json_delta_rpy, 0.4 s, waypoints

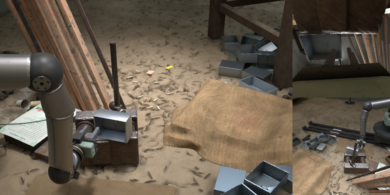R 459 -335 180, 100 -5 0, 5 100 -5, 33. Base. Camera -538 -801 951, 83 22 -51, 24 -97 -2

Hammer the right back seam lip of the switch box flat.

{"arm": {"position": {"x": -7.5, "y": 6.0, "z": 47.8}, "rotation": {"roll": -15.1, "pitch": 2.8, "yaw": -3.3}}, "base": {"forward": 0.0, "left": 0.2, "turn_left": 0.0}}
